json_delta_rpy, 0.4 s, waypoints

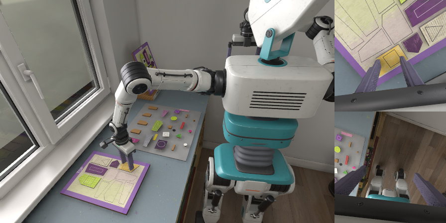R 371 40 1151, 0 0 -100, 0 -100 0, 128. L -70 601 797, 0 0 -100, 58 82 0, 51. Base. Camera -673 280 1590, 80 14 -59, 14 -99 -4

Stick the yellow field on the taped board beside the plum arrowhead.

{"left": {"position": {"x": 0.2, "y": 0.2, "z": 0.0}, "grip": 0.09}, "base": {"forward": -0.2, "left": 0.0, "turn_left": 0.0}}
